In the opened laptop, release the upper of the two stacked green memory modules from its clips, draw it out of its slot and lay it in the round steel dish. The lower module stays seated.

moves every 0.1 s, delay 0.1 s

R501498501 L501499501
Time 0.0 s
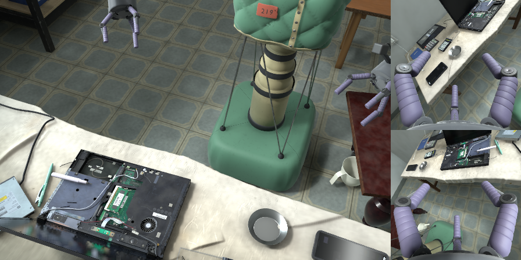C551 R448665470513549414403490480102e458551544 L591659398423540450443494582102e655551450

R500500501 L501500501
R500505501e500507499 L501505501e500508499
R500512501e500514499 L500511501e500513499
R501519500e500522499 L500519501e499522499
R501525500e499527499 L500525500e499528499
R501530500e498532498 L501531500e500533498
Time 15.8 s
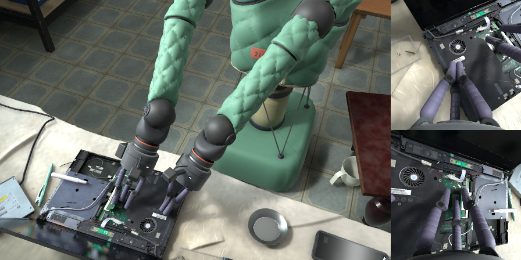C551 R451709366459571443426438476026e499629476 L479710360445568451417463542002e568628443

hold
hold
hold
R499500500499505501500 L503508503
R497500501498510502497 L505494504
R496500503497514502500e513515497 L513476509e511466499
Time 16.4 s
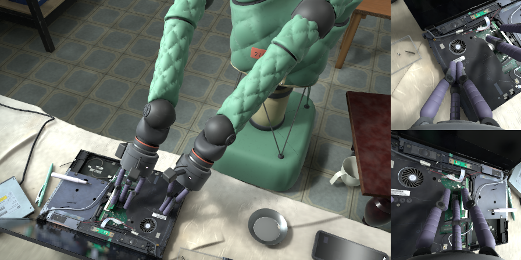C551 R450709366456570444425437480026e500630476 L479710360445568452417464542002e569627443

R495499505495516501494e510513496 L523459514501500499510e520446499
R495500506493517500500e507512495 L536451516500499500506e530437502
R495499506492516499492e506511495 L548461517500499500509e538447505
R496500505492516497500e504509495 L558475516e543461509
R496501505492515495495e502508495 L563481514501499500509
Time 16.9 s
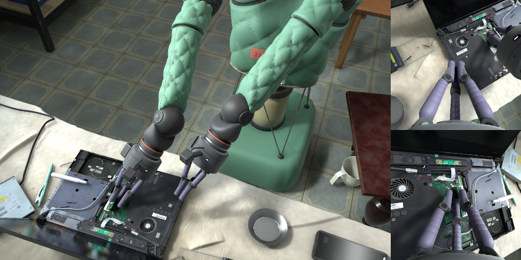C551 R448709367444566450423437504016e504634475 L494695365446569451416464541006e582605445

R497500504490515494500e500505494 L565485513501498500500
R497501504490515494500e500504495 L566487513501498500516
R498500503493511496500e500503496 L566487512500498500500
R499500503496506498488 L566487512500499499505
L565487512500499499500
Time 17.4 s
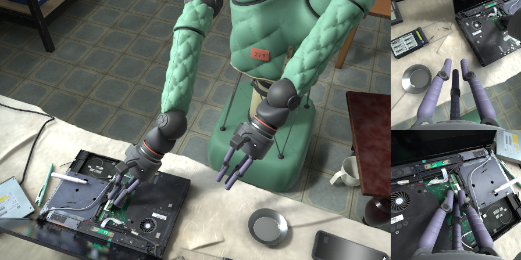C551 R447710368439564453421444525008e504635474 L522690370447569450415464539027e601594451

L565487512500498499505
L565486513
L563487512500498500500
L547490509
hold
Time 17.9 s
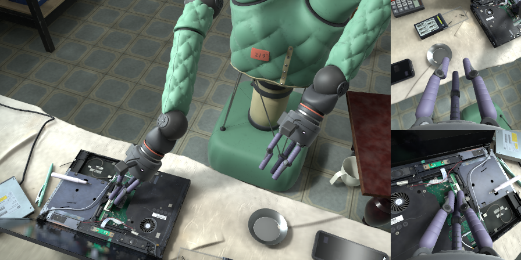C551 R447710368439564453421444526007e504635474 L548685374449569449415464537032e619584457

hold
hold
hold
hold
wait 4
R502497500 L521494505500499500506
